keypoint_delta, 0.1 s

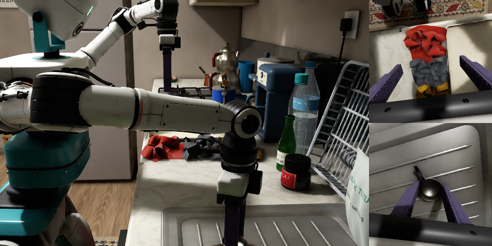R 103 428 584, 1 100 0, 35 0 94, 51. L -58 208 1142, 0 100 0, -5 0 100, 128. Base. Camera 446, 0 29 96, 100 0 0

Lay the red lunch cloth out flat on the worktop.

R501502499492500484505500520 L500500500 B500500500
